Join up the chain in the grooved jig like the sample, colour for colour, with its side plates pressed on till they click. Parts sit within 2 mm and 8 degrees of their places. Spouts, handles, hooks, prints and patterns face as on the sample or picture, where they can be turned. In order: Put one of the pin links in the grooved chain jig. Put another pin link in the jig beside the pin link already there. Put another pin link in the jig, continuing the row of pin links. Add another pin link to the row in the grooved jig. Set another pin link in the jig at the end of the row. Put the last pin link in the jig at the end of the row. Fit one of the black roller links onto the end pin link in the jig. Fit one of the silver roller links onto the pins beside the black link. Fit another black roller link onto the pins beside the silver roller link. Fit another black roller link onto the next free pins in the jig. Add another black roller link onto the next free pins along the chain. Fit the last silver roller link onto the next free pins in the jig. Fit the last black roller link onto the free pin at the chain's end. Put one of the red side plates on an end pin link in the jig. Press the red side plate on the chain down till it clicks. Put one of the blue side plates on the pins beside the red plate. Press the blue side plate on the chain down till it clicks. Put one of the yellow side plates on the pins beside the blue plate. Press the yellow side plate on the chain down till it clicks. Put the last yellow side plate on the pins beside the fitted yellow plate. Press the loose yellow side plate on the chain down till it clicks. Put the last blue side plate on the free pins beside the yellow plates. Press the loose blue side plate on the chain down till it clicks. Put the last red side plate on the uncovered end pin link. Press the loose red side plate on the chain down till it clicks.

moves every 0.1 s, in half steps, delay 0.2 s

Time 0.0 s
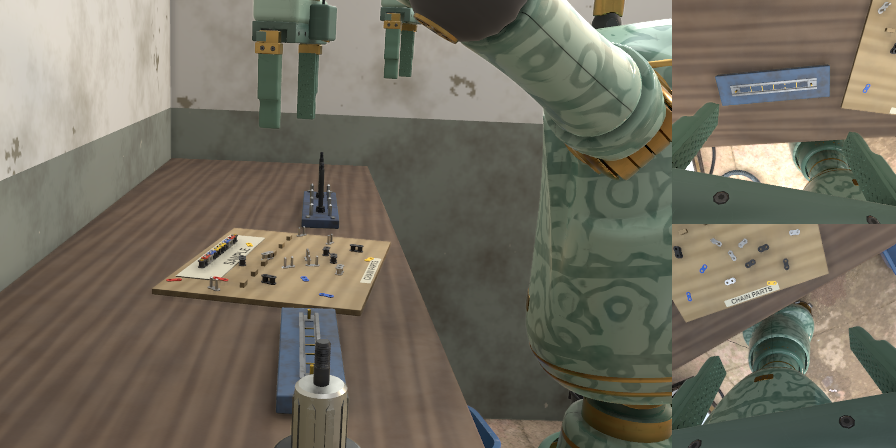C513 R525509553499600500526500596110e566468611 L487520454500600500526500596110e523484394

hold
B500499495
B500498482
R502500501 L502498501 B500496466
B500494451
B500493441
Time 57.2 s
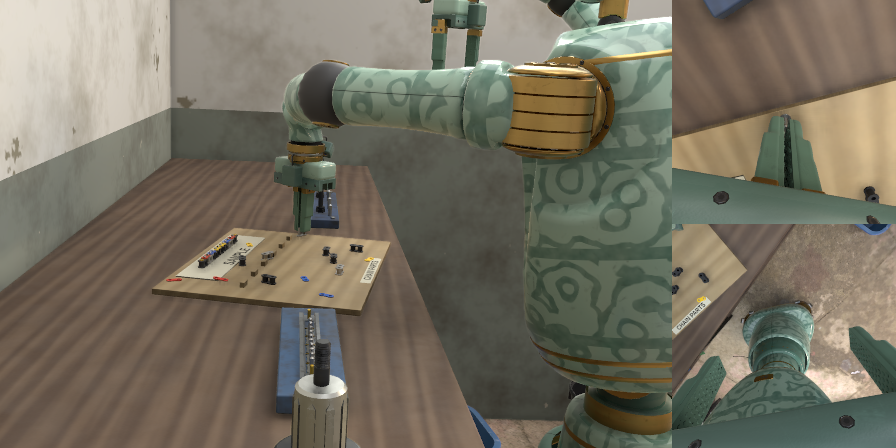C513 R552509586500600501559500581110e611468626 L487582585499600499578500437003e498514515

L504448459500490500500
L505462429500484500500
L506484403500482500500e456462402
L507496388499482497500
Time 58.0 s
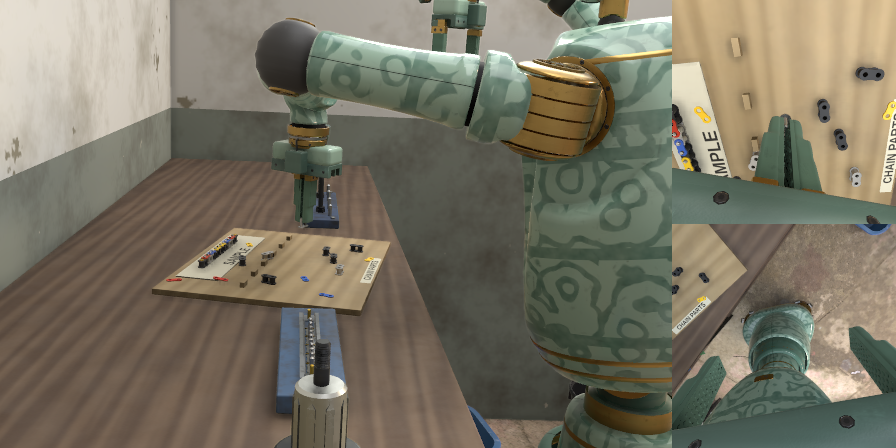C513 R552509586499600500559500581110e611468626 L489572549498600501590502457003e485501481

L509500384498482499500
L508500383498482499500
L508500383498482499500
L508500386498480499500
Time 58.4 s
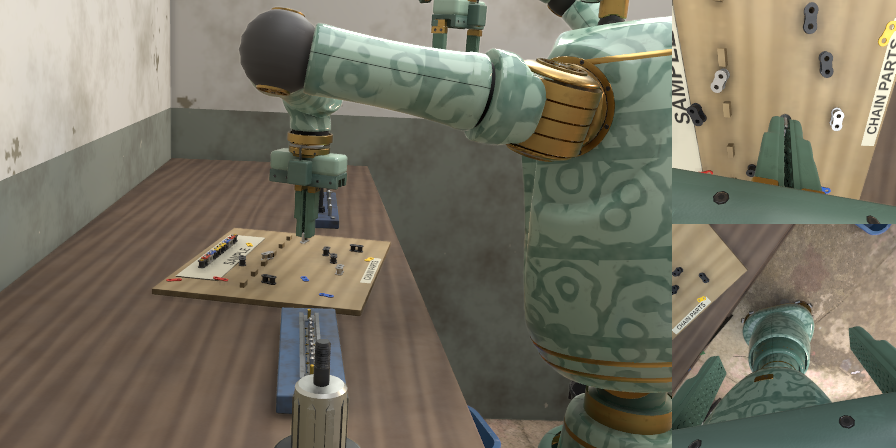C513 R552509586499600500559500581110e611468626 L491572527499600500595501468003e485500457

L508500386498480499500
L509500384498482499500
L509502384498482499500
L507502385498480499500
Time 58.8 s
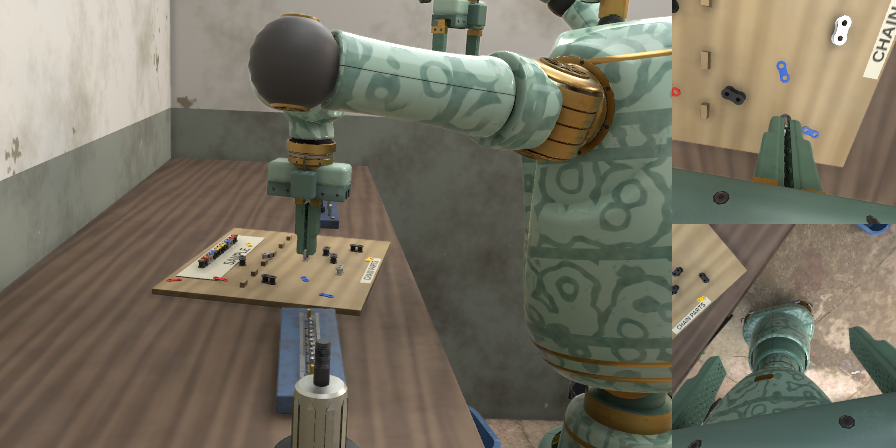C513 R552509586499600500559500581110e611468626 L492572503499600500598501482003e493504431

L508500386498480499500
L508500386499482502500
L508502390499482502500
L507508410498484499500e588550444
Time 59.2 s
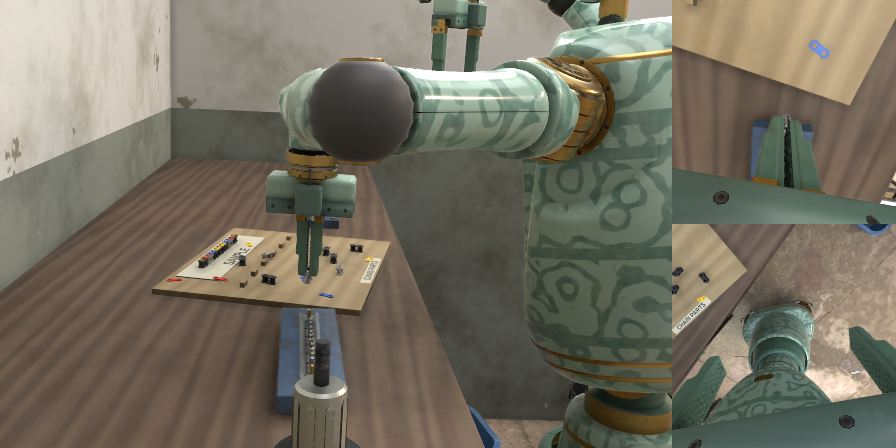C513 R552509586500600500559500581110e611468626 L494572475499600501600501498003e511515408

L505516434497488498500e566540463
L502522464
L500524488
L501516498500498500500
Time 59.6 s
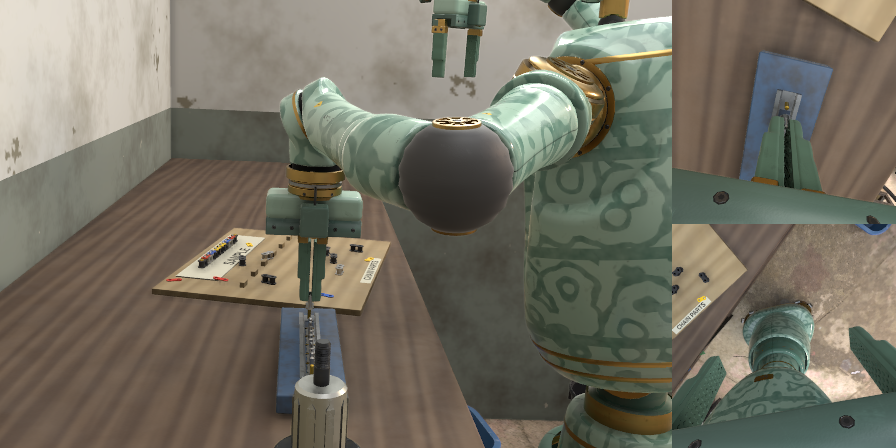C513 R553508586499600501559500581110e611467626 L495576464500600500600500505003e526523399

hold
hold
L500500500
hold
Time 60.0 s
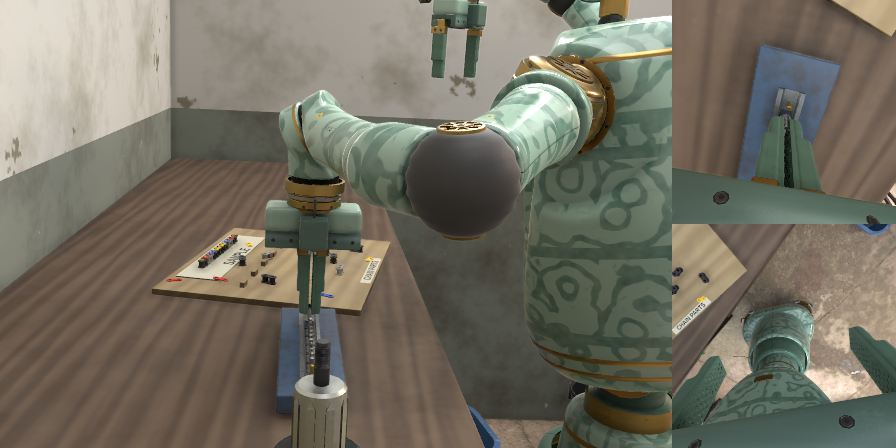C513 R553508586499600501559500581110e611468626 L495577464499600500600501506003e526523399

hold
L500504500
L499508502
L499510502
L500506500
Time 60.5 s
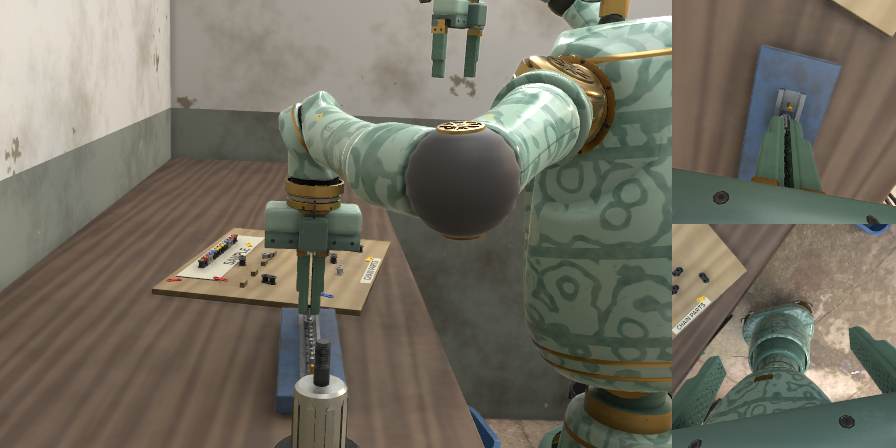C513 R553508586499600501559500581110e611467626 L495578464499600500600501506003e526523399

L502504497
L505504496
hold
hold
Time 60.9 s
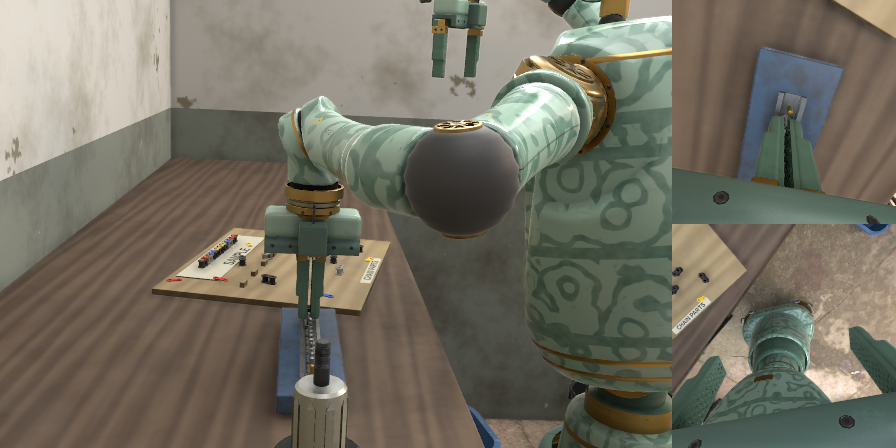C513 R553509586499600501559500581110e611467626 L495579464499600500600501506003e527523399

hold
hold
L505504498
hold
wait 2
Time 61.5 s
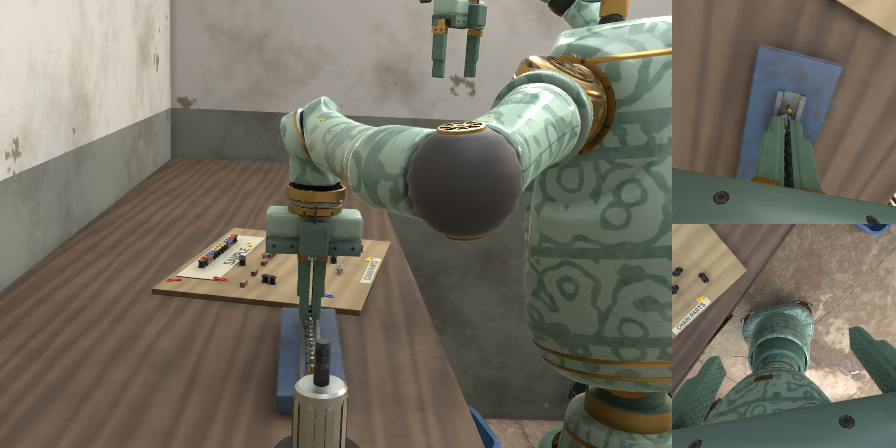C513 R552509586500600501559500581110e611468626 L495579464499600500600501506003e527523398

L503502499500500500513
hold
hold
hold
